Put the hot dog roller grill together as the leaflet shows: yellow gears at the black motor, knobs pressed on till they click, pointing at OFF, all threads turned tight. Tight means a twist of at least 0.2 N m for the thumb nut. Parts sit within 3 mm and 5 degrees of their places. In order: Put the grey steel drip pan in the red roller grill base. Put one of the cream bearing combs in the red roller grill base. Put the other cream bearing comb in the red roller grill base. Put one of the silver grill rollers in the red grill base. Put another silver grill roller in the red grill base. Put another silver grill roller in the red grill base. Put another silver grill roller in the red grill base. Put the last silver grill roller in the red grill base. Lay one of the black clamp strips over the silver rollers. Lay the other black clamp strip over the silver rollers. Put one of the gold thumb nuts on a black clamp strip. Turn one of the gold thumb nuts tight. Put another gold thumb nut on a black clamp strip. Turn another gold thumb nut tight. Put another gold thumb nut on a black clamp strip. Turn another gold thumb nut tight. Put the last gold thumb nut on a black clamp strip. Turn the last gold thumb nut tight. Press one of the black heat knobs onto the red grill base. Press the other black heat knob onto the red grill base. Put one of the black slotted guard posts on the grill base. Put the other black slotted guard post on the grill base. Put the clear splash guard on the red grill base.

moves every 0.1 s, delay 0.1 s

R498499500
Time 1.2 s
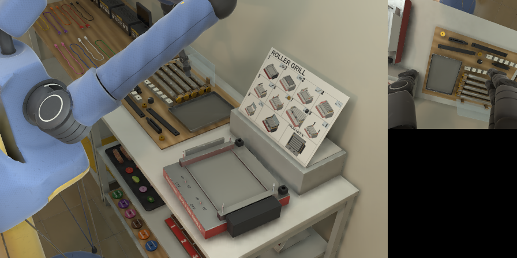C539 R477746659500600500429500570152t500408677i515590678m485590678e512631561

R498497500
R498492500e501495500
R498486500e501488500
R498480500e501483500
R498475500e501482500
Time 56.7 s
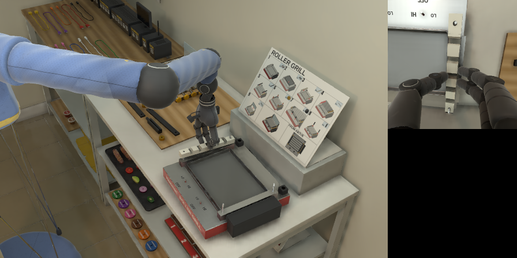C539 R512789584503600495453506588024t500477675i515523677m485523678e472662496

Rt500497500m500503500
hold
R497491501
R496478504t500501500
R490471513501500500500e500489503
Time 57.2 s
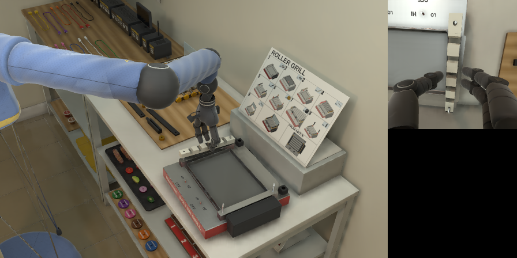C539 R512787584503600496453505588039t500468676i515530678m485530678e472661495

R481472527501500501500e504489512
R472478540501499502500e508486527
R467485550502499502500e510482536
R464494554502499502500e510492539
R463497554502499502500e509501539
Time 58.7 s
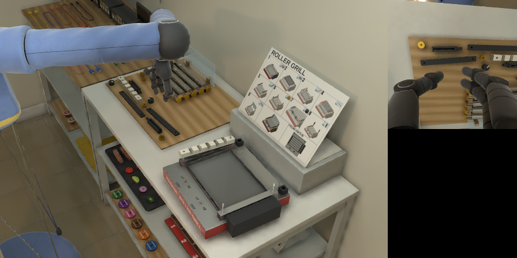C539 R461782662496600507450492586039t500469676i515530678m485530678e478660559

R464509553503500501500e493515545
R464509551503499502500
R465509550503499502500e489524542
R465509552504499501500
R464512552504499501500
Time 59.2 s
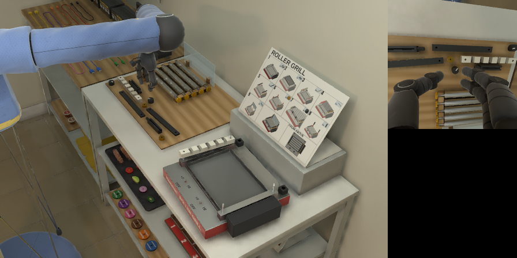C539 R442788690492599511449487585039t500469676i515530678m485530678e472670584

R463513552503500501500
R465511551503500501500e480515546
R466512549503499501500e479513543
R470510543503499500500
R477508532503500500500
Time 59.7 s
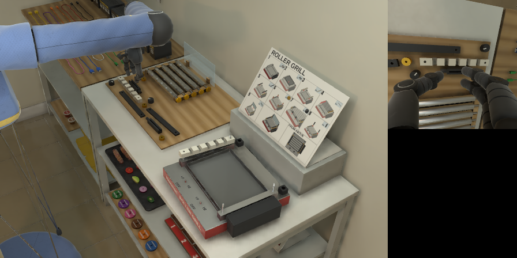C539 R423795718490598515448482584039t500469676i515530678m485530678e460678609

R486504520
R494501508
hold
hold
hold
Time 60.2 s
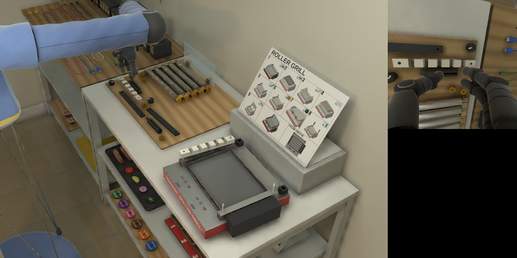C539 R419797725490598517449480584039t500469676i515530678m485530678e458680613

hold
hold
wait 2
R499509500
R499519501
R499522502
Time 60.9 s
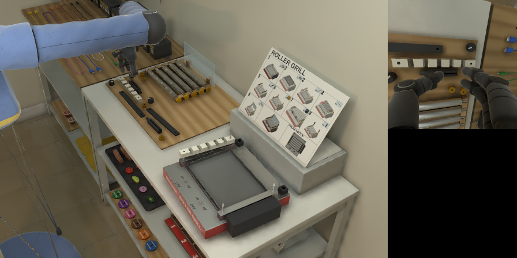C539 R419800725490598517449480583039t500469676i515530678m485530678e457683613

R500518502500499499500e495509505
R499513500
R499506500500500499500
R499504499
R499503499
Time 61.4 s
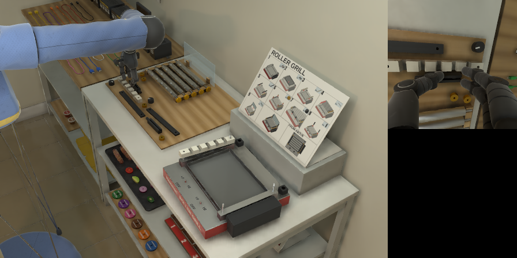C539 R419808726490598517448481583039t500469676i515530678m485530678e456686614

R498502497
R497501494
R497500492
R497499492
Rt500498501
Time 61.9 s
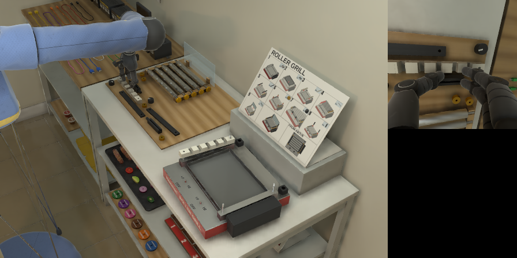C539 R419809723491598517448481583037t500470676i515530678m485530678e457686612

R498498499
R498494501
R498489501
R499491501
R499496500
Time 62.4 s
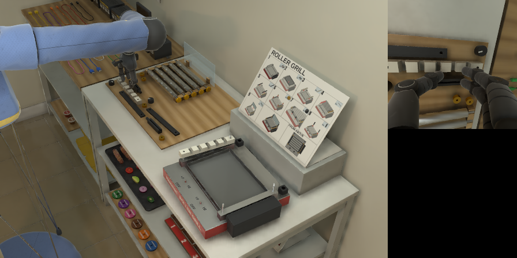C539 R418806723491598517448481583039t500469677i515530678m485530678e458685612

Rt500500499
hold
R499497500500499500500
R501490495500492498500
R503484490500483496500
R505485484499474494500e504474498
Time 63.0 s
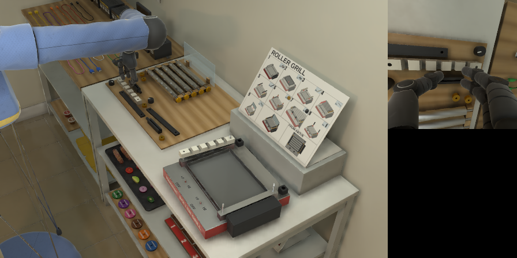C539 R419804721491598516441482578039t500469676i515530678m485530678e459681611

R507490480499468493500e503473500
R507493479498465493500e502474499
R507496480498465494500e501479501
R507498480498465494500e500479502
R507500479497464495500
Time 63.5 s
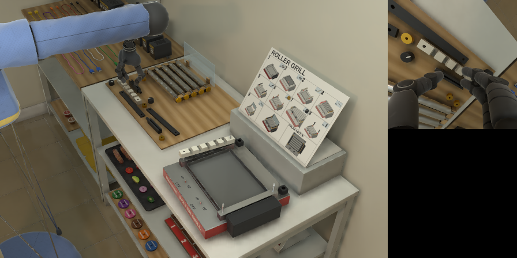C539 R424800710495599510405492529039t500469676i515530678m485530678e460667610

R507499479497464495500
R507502479497465496500
R507500481497467496500
R506501482497470497500e497483504
R504500486498477498500
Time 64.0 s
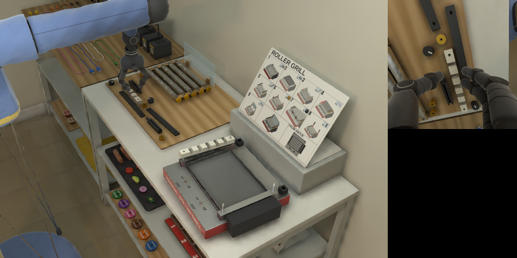C539 R428801699499600502406500465039t500469676i515530678m485530678e460657610

R503500491498484499500
R501499495498492499500
hold
R498499500500500500500
hold
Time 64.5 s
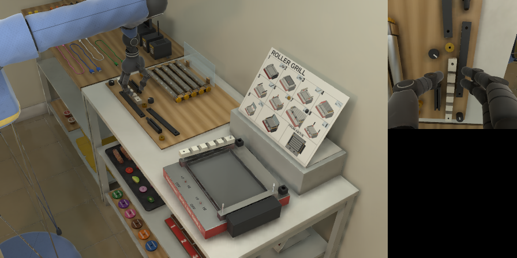C539 R430801695500600500415500447039t500469676i515530678m485530678e460654611

hold
hold
hold
hold
R491505513t500501500i500498500m500499500
R484512525t500506499i500494499m500495499
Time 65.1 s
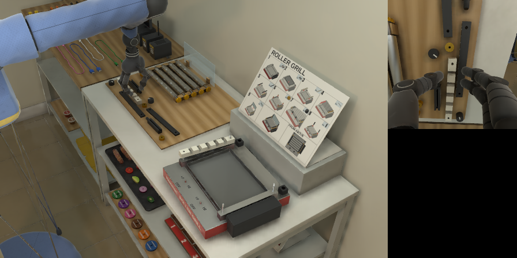C539 R429802697500600500415500447039t500469676i515530678m485530678e459655613

R482517526499500499500t500501500i500498500m500498500
R487517520t500507498i500494498m500494498
R492517510t500499501i500501500m500500501
R497514503
R499508500m500502501
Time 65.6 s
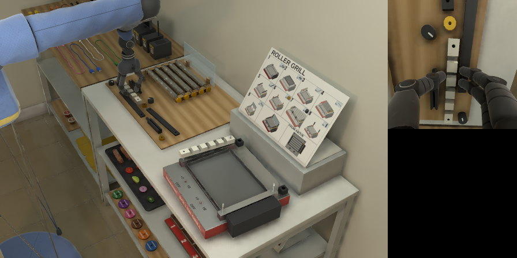C539 R424812706500600499415500447032t500472676i515526678m485527678e453664622

hold
hold
hold
R499500500
Rm500502501
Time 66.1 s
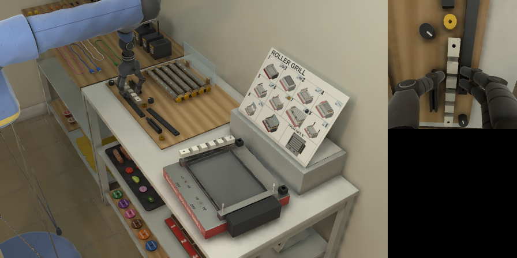C539 R424812706500600499415500447033t500471677i515527678m485527678e452664622

Ri500501501
hold
Rt500504500i500497501m500497501
Rt500505500i500495500m500495500
Rt500505500i500495500m500495500
Rt500505500i500494500m500494500
Rt500505500i500495500m500495500
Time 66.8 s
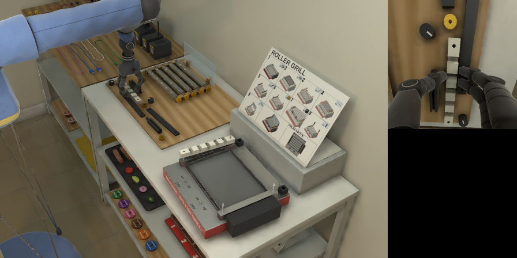C539 R424812706500600499415500447023t500477677i515522678m485522678e452664622

Rt500505500i500495500m500495500
Rt500501500i500499500m500499500
Rt500509496i500493497m500493497
Rt500518492i500486495m500486495
Rt500524489i500482493m500482493
R498497499
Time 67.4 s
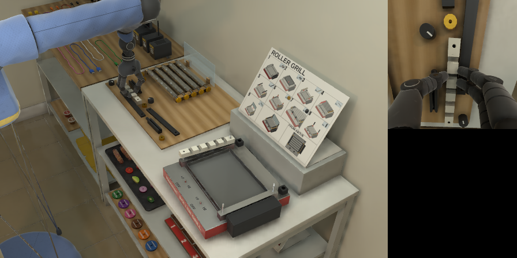C539 R424812706500600499415500447017t500480676i515519677m485519678e453665622

R499483498i500482493m500482493e502487498
R501466496500501500500
R506455486500504500500i500483494
R511454472500507500500
R518459460500509500500e522473458
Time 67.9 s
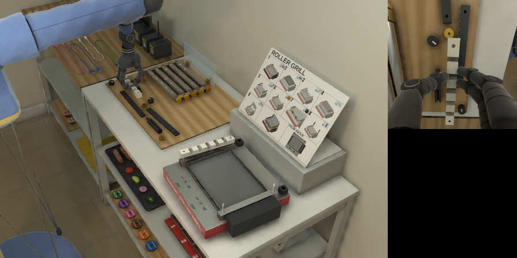C539 R427796699501600500412501452016t500480676i515519677m485519678e458652613

R521467453500511500500e523478452
R523474448499513500500e523483447
R525479446499513501500e522486443
R525483444499513501500e520489441
R525485444499513500500e517494442
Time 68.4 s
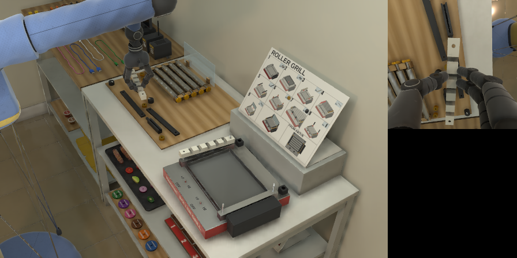C539 R440782672500600501404501473016t500480676i515519677m485519678e470642583

R525487444499514500500e515496439
R525489444499514500500e512496439
R525491443499514500500e509497438
R526492443499513500500e506498438
R526493443499513500500e503499437
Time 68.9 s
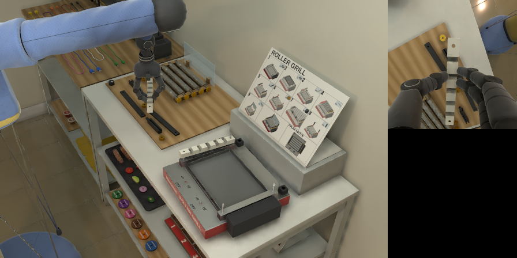C539 R454777640501600500400501499016t500480676i515519677m485519678e476639549

R525494443500514500500e500502435
R525495443500514500500e497503436
R525495443499513500500e495505436
R526496444499513500500e492507438
R526497443499514500500e488506439
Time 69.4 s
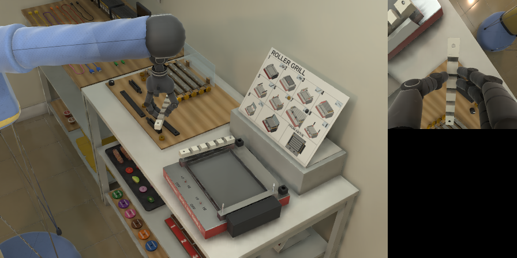C539 R469776609500600500403500524016t500480676i515519677m485519678e475640514

R525497443500514500500e485509441
R525497443500514500500e483511442
R525498443499514500500e481509443
R525499443499513499500e479511446
R525498444499513499500e478519448
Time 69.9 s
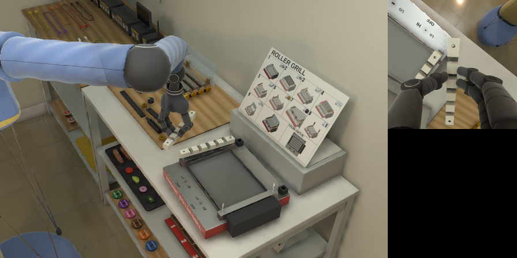C539 R484775578500600501413499549016t500480676i515519677m485519678e465645482

R525499443499514500500e476525448
R525500442499514500500e475522453
R525500443499514499500e475516459
R526499444500514499500e475514463
R526500444499513499500e477514468
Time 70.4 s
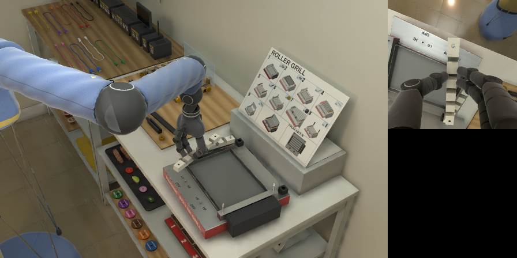C539 R498776547499600501428499570016t500480676i515519677m485519678e451656456

R525501444499513499500e479513473
R525501444499513499500e480511477
R524501445499513499500
R523501450499512499500
R518501460499510499500
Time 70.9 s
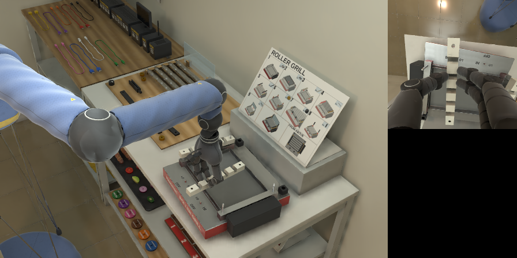C539 R512778517499600501447499585016t500480676i515519677m485519678e440662443

R512499473499507499500
R505498487
R500498497500501499500
hold
hold
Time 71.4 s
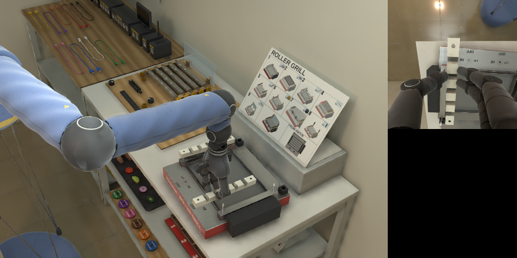C539 R516779509500600501453499588016t500480676i515519677m485519678e438663441

hold
hold
hold
R499497501
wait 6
R512499503
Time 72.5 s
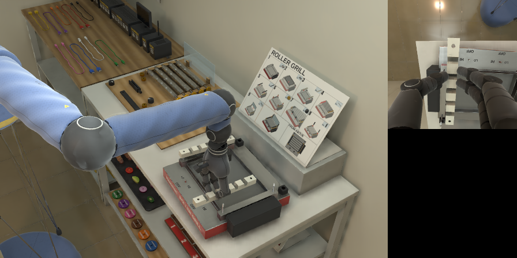C539 R516779510500600501453499588016t500480676i515519677m485519678e438663441

R525500505499501499500
R532500507
R532500507500501499500
R529500506500501498500
R524500504
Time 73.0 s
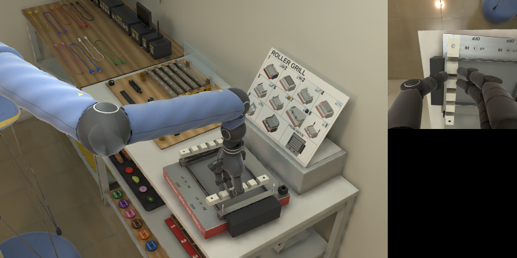C539 R531780512500600500454500589016t500480676i515519677m485519678e448659452

R514499502
R506500501
hold
hold
R498498500500501499500
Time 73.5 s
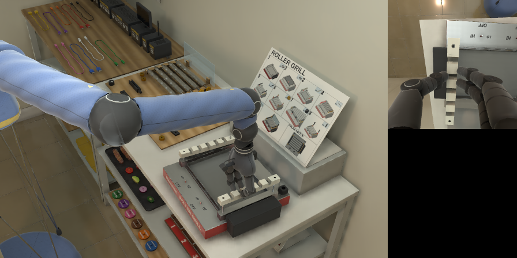C539 R537781513501600500454501589016t500480676i515519677m485519678e451658456

hold
hold
hold
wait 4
R498499501
R498500501
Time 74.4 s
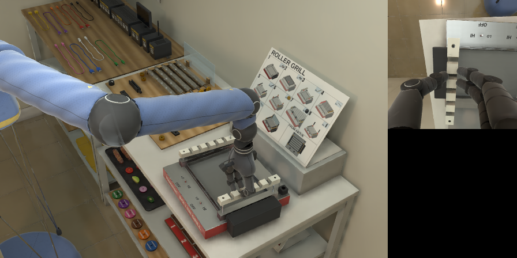C539 R537781513502600500455501589016t500480676i515519677m485519678e451659456

R498501500
R498502500
R498502500
R498501500
hold
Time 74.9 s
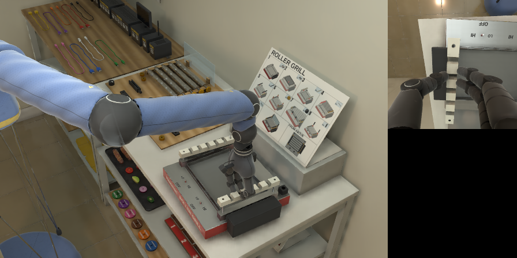C539 R537783513502600500455501589016t500480676i515519677m485519678e451659456

hold
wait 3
R499497501
R499496501
hold
R499497501
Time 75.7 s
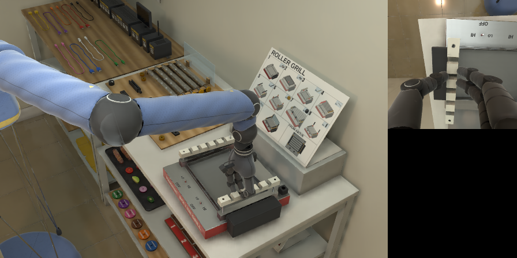C539 R537783513502600500455501589016t500480676i515519677m485519678e451659456

R499499501
R499500500
R498500500
hold
hold
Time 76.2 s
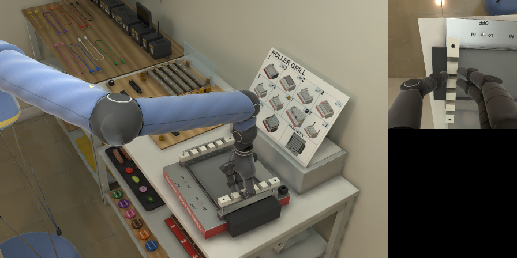C539 R538783513502600499455501589016t500480676i515518677m485519678e451659457

hold
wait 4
R498497500
R497495500
R496496500
R496497499
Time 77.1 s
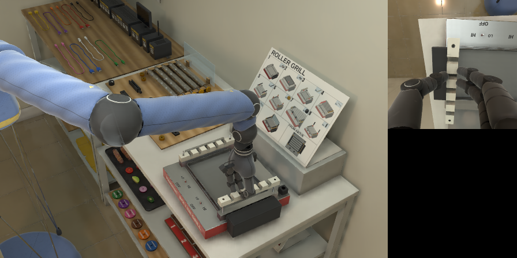C539 R537783513502600500455501589016t500480676i515518677m485519678e451659456

R497499499
R498500500
R498500500
hold
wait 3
R498498499
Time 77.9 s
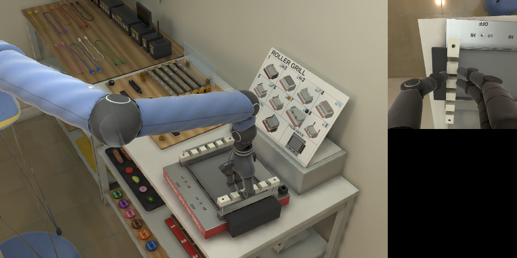C539 R537783513502600500455501589016t500480676i515518677m485519678e451659456

R498497499
R499497499
R499497499
R499498500
R498500501
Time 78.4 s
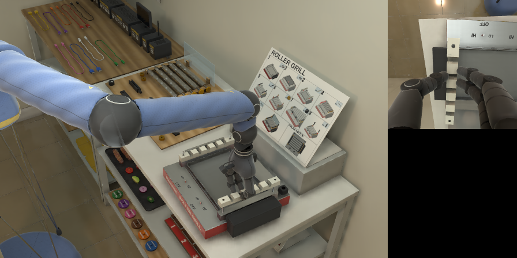C539 R537783513502600500455501589016t500480676i515518677m485519678e451659456

hold
hold
hold
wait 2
R499504500
R499509500
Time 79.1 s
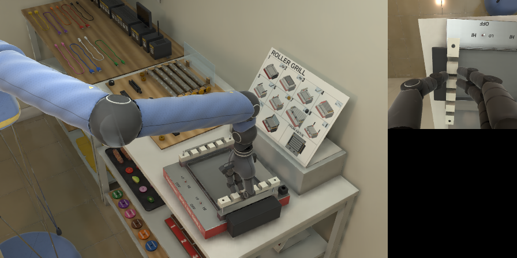C539 R537784513502600500455501589016t500480676i515518677m485519678e451659456

R498507500
hold
hold
hold
hold
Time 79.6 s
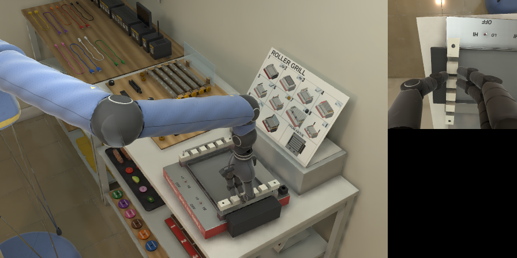C539 R537787513502600500455501589016t500480676i515518677m485519678e451660457

R499504501
R499511501
R498513500
R498510500e504508506
R498505500e503508504
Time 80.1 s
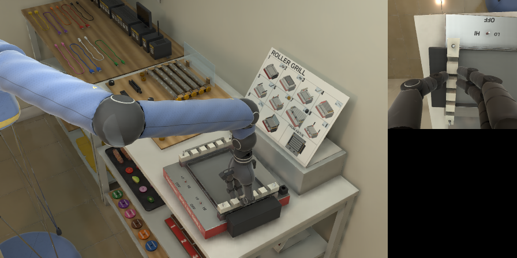C539 R537792513501600499455501589016t500480676i515518677m485519678e453662458

hold
hold
hold
R498498501500500500500t500517493i500488496m500486495
Rt500506498i500496499m500495499
